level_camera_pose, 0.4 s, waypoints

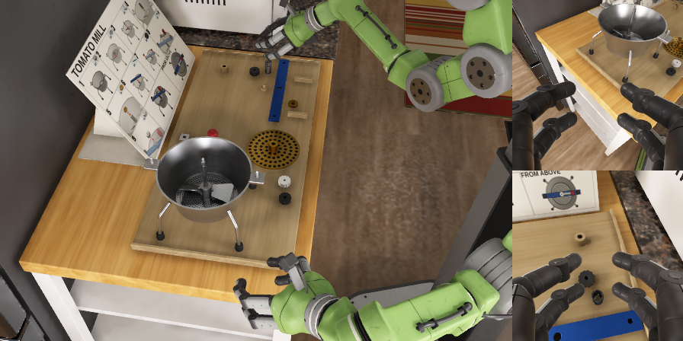R 29 897 1214, -73 64 24, 31 0 95, 30, tips 18 -23 147, 18 23 147, -18 23 147, -18 -23 147. L 12 781 438, -51 58 64, 78 0 62, 44, tips 18 30 146, 18 -30 146, -18 -30 146, -18 30 146. Base. Camera 1003, 0 76 65, 100 0 0
R507724553427564524531500595030t500500500i500500500m500500500r500500500 L503695360449558564578500562044t500500500i500500500m500500500r500500500 B500500500

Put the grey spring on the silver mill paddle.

R507736553427564524531500595030 L503695360449558564578500562045t500501500i500500501m500500501r500500501
